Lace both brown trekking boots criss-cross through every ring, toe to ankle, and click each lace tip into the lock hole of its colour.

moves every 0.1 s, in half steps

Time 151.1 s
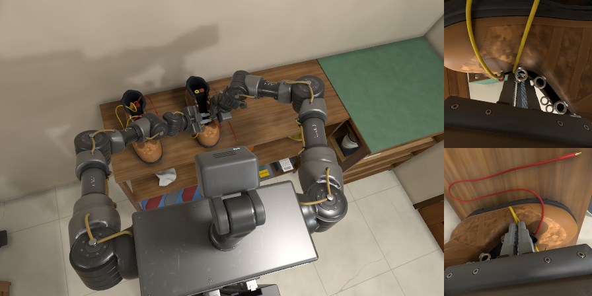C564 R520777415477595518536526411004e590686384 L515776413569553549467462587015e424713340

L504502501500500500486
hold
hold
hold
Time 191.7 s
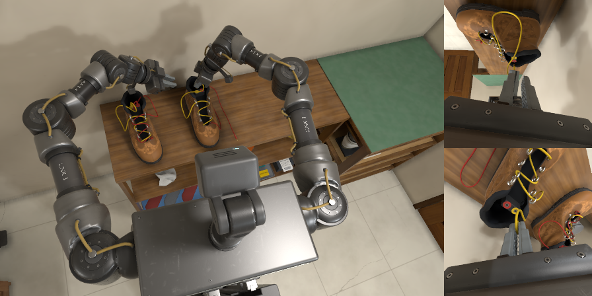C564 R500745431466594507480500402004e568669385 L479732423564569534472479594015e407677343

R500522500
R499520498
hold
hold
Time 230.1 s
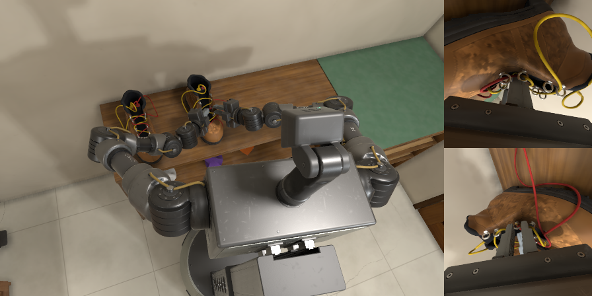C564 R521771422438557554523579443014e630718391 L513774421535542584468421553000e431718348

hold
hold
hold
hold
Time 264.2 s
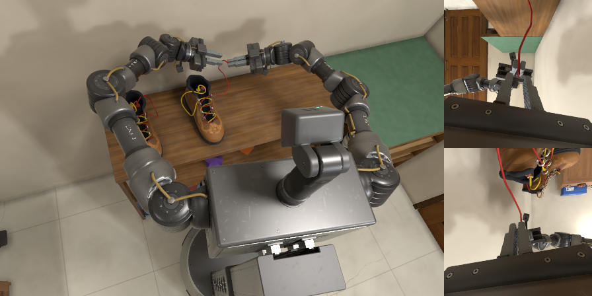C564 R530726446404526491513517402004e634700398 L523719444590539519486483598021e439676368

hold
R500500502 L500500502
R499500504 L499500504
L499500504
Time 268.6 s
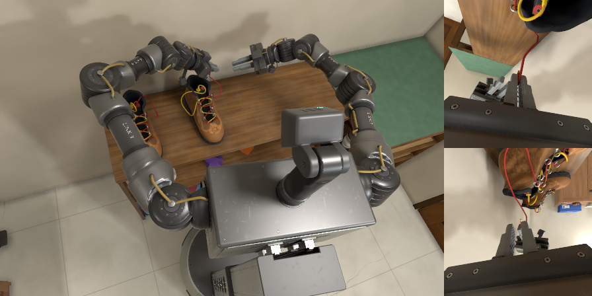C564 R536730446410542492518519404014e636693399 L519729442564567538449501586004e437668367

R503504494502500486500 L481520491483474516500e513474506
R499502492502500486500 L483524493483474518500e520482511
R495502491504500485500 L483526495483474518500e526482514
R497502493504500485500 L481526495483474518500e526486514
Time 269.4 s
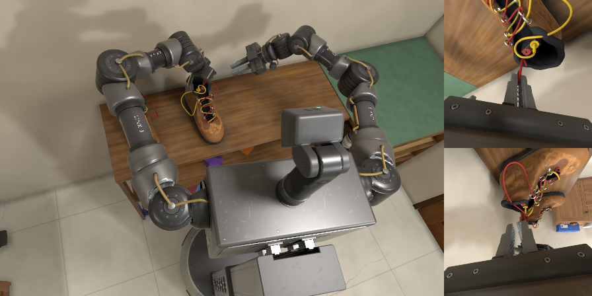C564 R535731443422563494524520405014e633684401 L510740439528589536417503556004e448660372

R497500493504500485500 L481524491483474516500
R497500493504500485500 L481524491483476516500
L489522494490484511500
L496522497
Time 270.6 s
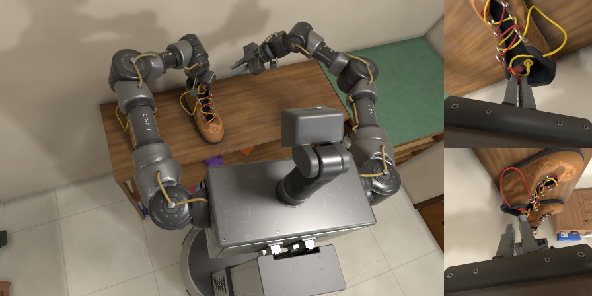C564 R535732442428569496525521405014e631680402 L507749437515594531410500544005e455663376

R500498498 L500498498
hold
hold
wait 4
L500502498
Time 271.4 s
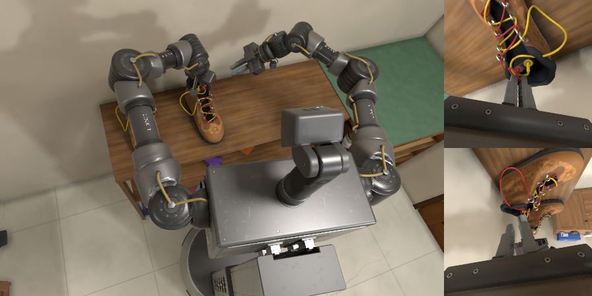C564 R535731441428569496525521405014e631680402 L507749437515594531410500544005e455663376

L500504498
L500504500
L500504500
L500506500
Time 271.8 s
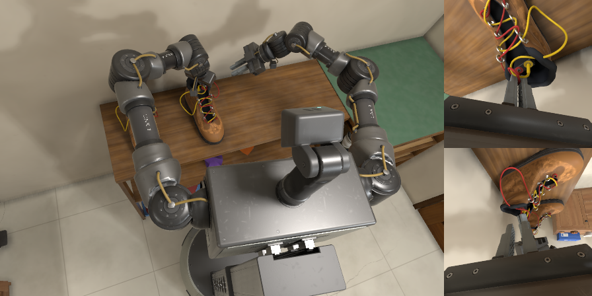C564 R535731441428569496525521405014e631680402 L508749437515594531410500544005e455663376

L500510498
L500514498498500500500
L500518500
R500502502 L498524500
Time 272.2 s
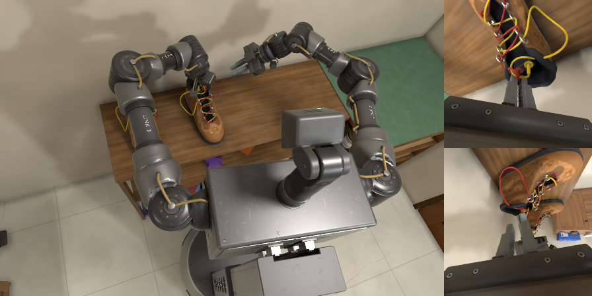C564 R535731441428569496525521406014e631680402 L508750437515594532410500544005e455664376

L498528500
L499502504498500500500
L500502502
L499500504498500502500
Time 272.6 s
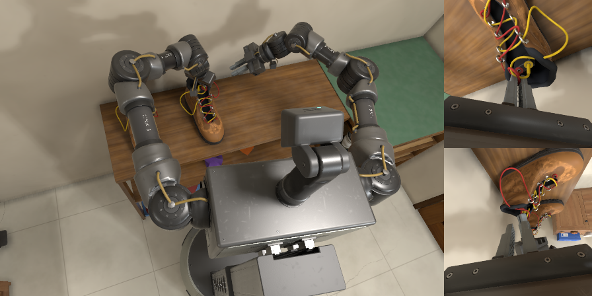C564 R535732442428569496525521405014e631680402 L508750437516594530410501544005e455664376

L500502500
hold
hold
hold
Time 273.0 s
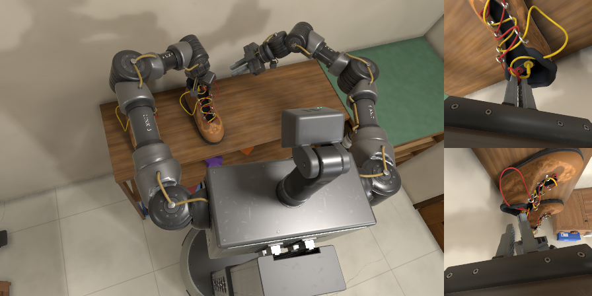C564 R535731441428569496525521406014e631680402 L508750437515594531410500544005e455664376

L500504502
L499506504
L497508506
hold
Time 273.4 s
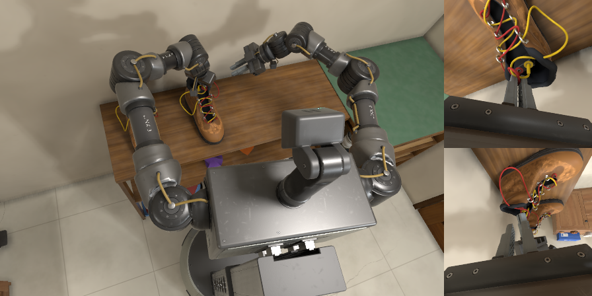C564 R535731441428569496525521406014e631680402 L508750437515594531410500544005e455664376

L495508503
L494508501
L494508499
L494508497
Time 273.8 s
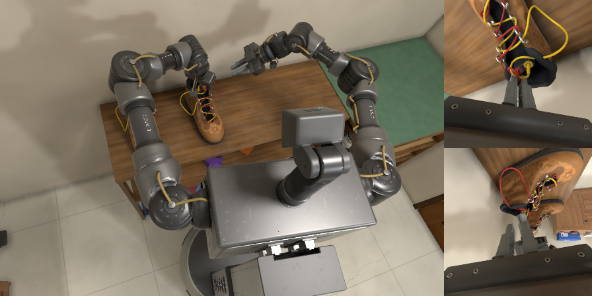C564 R535731441428569496525521406014e631680402 L507750437516594531410500544005e454664376

L495508495
L497508493498500502500
L499506494
L501506494
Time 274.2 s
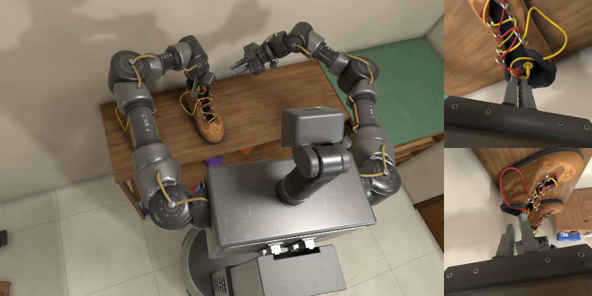C564 R535731441428569496525521405014e631680402 L507750437515594531410500544005e454664376

L503506496
L505506497
L506506499
hold
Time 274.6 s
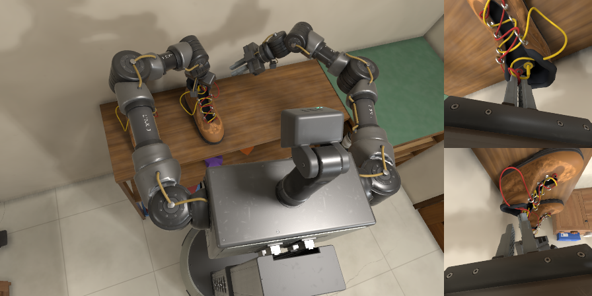C564 R534731441428569496525521406014e631680402 L507750436514594531410499544005e455664376

L506506501
L506508503
L505508505
L503508507
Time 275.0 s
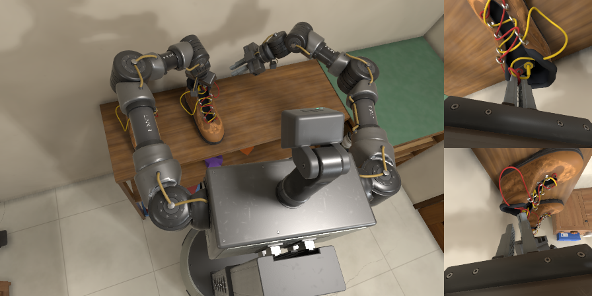C564 R534731441428569496525521406014e631680402 L508750437514594531410499544005e456664376

L501508506
L497508506
L498508502
L498508498
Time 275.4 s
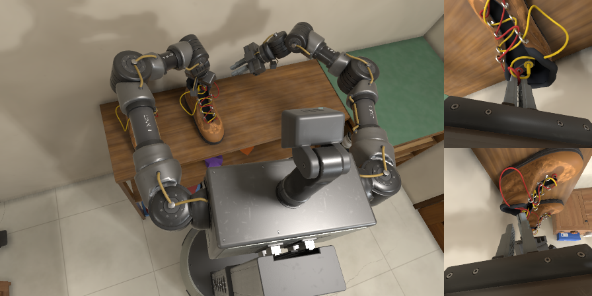C564 R535731441428569496525521406014e631680402 L508750437515594530410500544005e456665376

L498510498
L498514498
L500520498
L500524498
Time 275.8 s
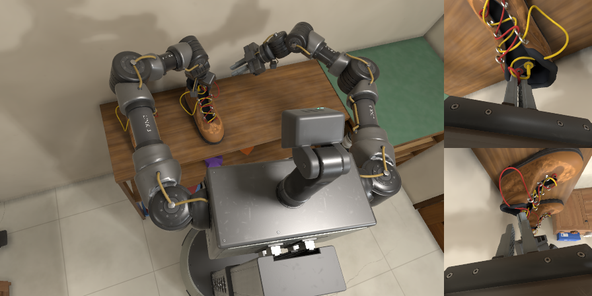C564 R535731441428569496525521406014e631680402 L508750437515594531410500544005e455665376

L500526498
L498530498
L498534498
L498532498
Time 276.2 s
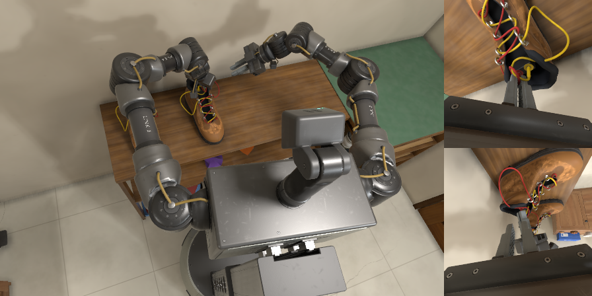C564 R535731441428569496525521406014e631680402 L508752437515593532410499544005e455666376

L500502500498500500500
hold
hold
L500500502
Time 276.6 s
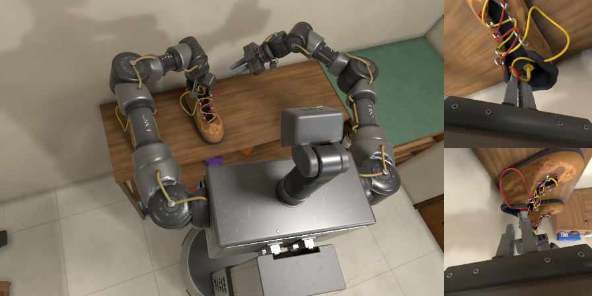C564 R535732441428569496525521405014e631680402 L508752437515594531410500544005e455666376

hold
hold
hold
L500498500498500500500
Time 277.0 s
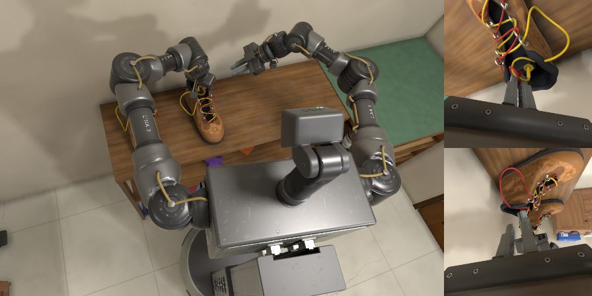C564 R535731441428569496525521406014e631680402 L508752437515594531410500544005e455666376

hold
hold
L500500500500500500510
hold
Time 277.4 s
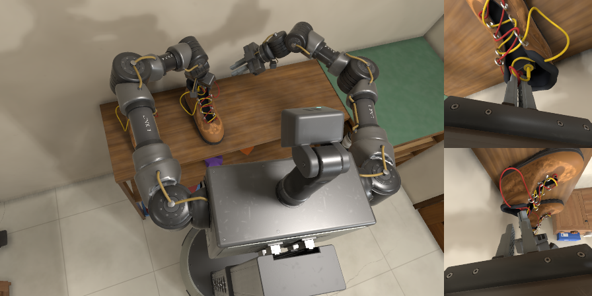C564 R535731441428569496525521406014e631680402 L508752437515594530410501544005e455666376

hold
hold
L500498500
L498480498
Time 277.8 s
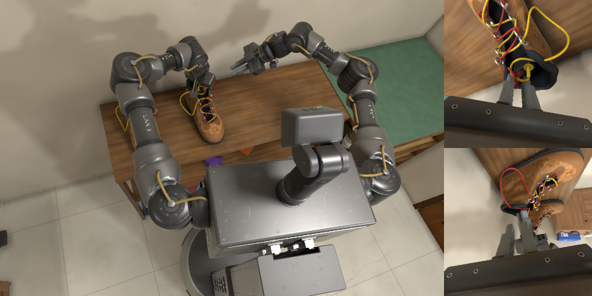C564 R535731441428569496525521405014e631680402 L508752437515594530410501544015e455666376

L499460496
L499450494
R500498498500500500540 L495452493502502500540
R505494495500500500540 L482460487506514499540
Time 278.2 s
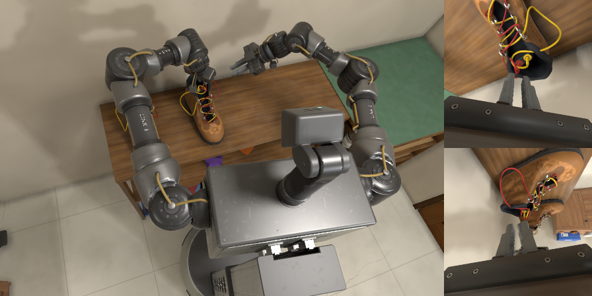C564 R535731441428569496525521405015e631680402 L507741436516594531411500546017e453661375

R509488491500500498540 L469466481513528496540e435480465
R510482489500500498540 L461470476515534492540e420486455
R510480487500500498533 L459470475515534492531
R510482487502500498500 L460470473515534492500
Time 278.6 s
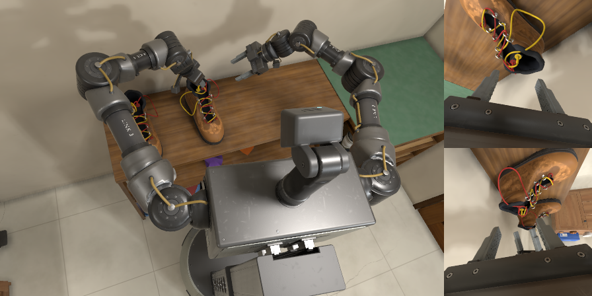C564 R537728439429570496526521406070e634678402 L498735431528589536424497565070e438658366

R512484490 L464470474515534494500
R514484490500502498500 L463470476515534494500
R514484490 L461468476515534492500
R510484489500500498500 L462468474515534492500
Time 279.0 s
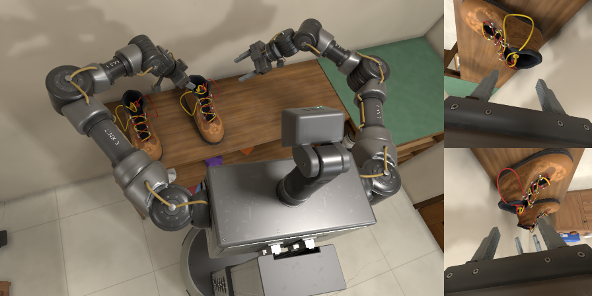C564 R540724437429571497525521405070e638677401 L490728425542583537443492582070e424658354

R510482487 L460470471515534492500
R512482488501500496500 L460472471515534492500
R514484490 L462470474515534494500
R510482489 L464468474515534494500e465496452
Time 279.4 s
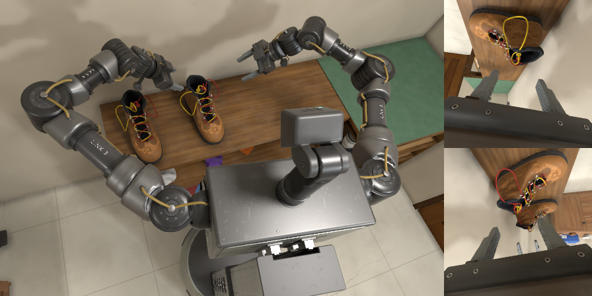C564 R542721435431572498525521406070e641674400 L483723420553577535462485591070e414659343

R510484489500500498500 L465470476515530494500e472494457
R507490493 L476482484509518495500e484494473
L491494493502508498500e493500491
Le498504500
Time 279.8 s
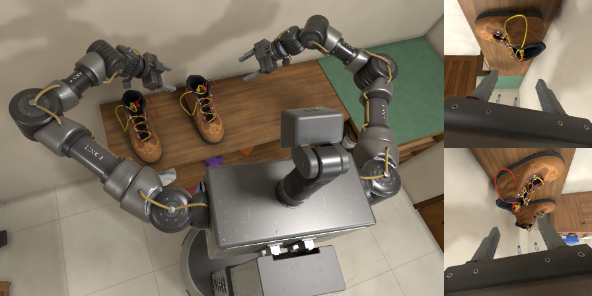C564 R543719433432573498525521406070e642673400 L478719416560573531475480595070e410658337

hold
hold
hold
hold
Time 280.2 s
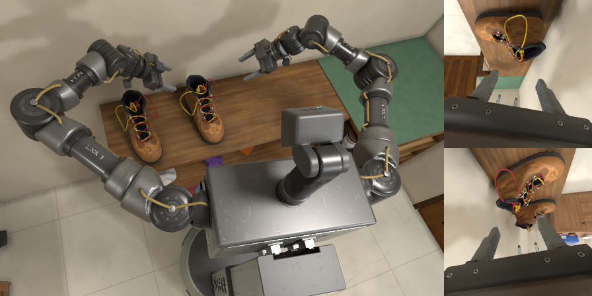C564 R543719433431573498525521406070e642673400 L478719417560574531475480595070e410658337

hold
hold
hold
hold
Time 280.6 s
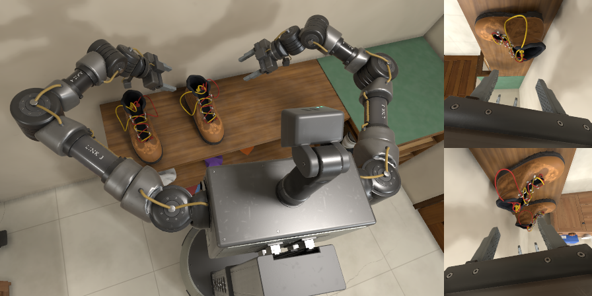C564 R543719433431573498525521406070e642673400 L478719417560574531475480595070e410658337

hold
hold
hold
hold
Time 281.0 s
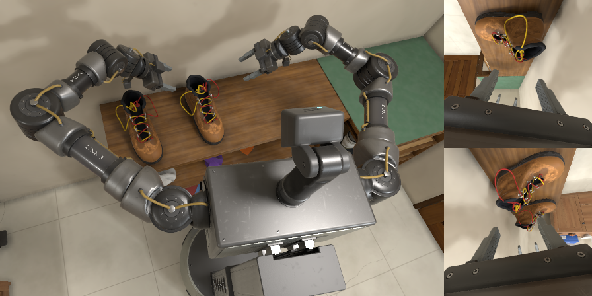C564 R543719433431573498525521406070e642673400 L478719417560574531475480595070e410658337

done
